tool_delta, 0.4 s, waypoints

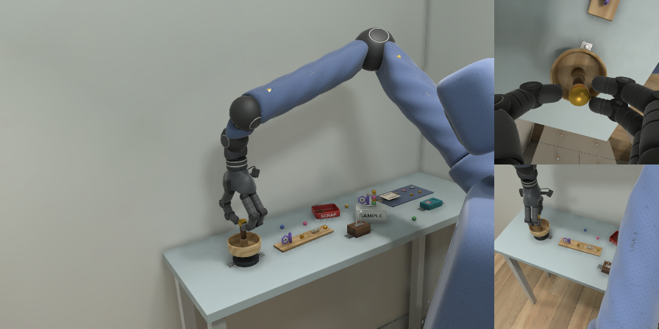R -59 540 1107, -1 100 0, 69 0 -72, 34, tips 0 -29 159, 15 28 160, -15 27 160. Camera 1505, -3 30 95, 100 8 0

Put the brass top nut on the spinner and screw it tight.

R497501500500500408500t500500500i500500500m500501500
